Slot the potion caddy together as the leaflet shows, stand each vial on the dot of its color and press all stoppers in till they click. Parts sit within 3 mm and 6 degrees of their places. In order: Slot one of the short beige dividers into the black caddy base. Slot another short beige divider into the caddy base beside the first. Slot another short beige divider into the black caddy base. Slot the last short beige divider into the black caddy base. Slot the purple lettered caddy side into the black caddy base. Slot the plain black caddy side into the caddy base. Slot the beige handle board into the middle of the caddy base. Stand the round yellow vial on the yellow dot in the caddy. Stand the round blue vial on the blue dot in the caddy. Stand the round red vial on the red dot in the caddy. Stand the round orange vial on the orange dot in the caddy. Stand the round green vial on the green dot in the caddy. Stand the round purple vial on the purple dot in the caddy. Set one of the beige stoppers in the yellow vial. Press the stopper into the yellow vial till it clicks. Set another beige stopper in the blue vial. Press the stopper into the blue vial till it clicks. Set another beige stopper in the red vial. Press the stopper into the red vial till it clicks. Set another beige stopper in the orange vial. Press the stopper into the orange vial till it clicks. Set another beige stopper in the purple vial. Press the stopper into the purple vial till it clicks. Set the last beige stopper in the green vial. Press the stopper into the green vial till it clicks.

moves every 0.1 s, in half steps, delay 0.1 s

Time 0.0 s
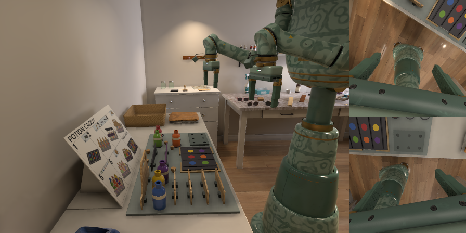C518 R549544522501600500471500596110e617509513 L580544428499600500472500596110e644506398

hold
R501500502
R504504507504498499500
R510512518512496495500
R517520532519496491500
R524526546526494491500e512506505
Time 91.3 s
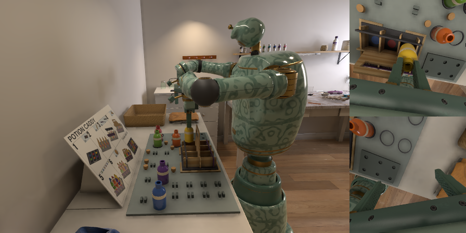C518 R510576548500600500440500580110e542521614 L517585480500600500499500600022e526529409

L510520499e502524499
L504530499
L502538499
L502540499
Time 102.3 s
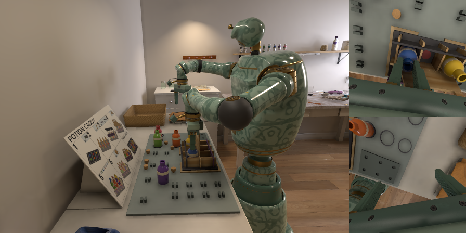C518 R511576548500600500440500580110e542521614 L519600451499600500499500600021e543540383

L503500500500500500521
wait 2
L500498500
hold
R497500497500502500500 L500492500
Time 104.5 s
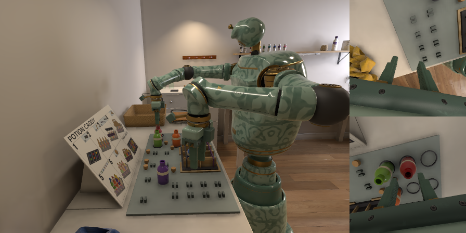C518 R474594522501600500497500600042e520529577 L518582386500600501555499584042e586529359

L500498494
hold
R500498500
hold
R500510500498502501500
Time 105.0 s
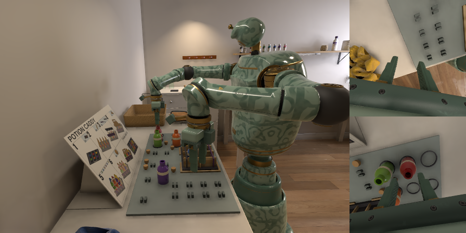C518 R474594522501600500497500600042e520529577 L518581383500600500556500583042e587529359

R501524502
R501534502
R501534502
R500528500
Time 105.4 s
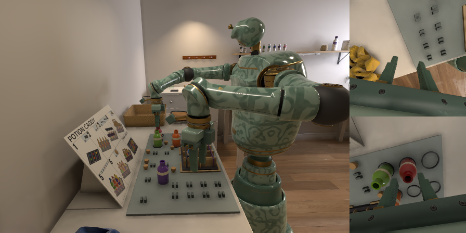C518 R474599522501600499498501600042e520531577 L518581383500600500556500583042e587529359

R500518500
R501510502
hold
hold
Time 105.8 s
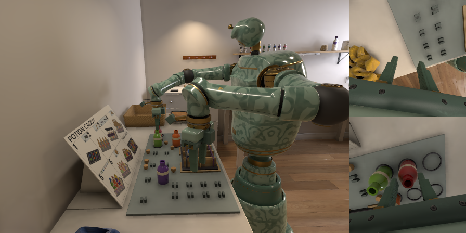C518 R474603522501600499498501600042e520534576 L518581383500600500556500583042e587529359

R500498500500500500460
R500498500500500500460
R502498499500500500467
hold
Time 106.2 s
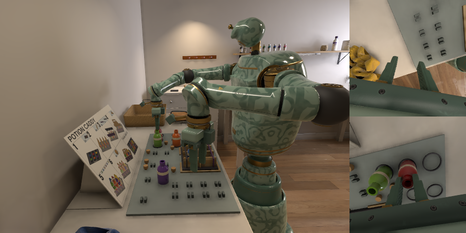C518 R474603522501600499498501600022e520534576 L518582383500600500556500583042e587529359

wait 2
R500488500
R500474500
R502444499
R508416493
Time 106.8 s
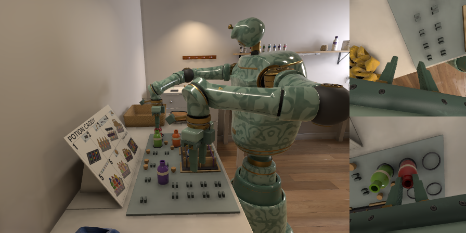C518 R474599522501600499498501600022e520533577 L518582383500600500556500583042e587529359

R520400477
R536398456
R555412429 L502500499
R568432410
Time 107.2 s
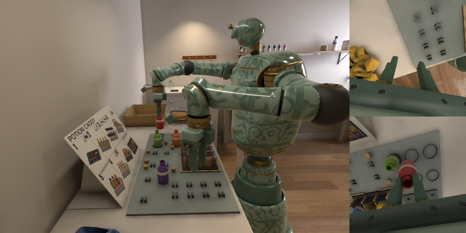C518 R479579516500600499498501600022e520521576 L518581383500600500556500583042e587529359

R577460399
R579484398
R580498397500500500500
R579500395
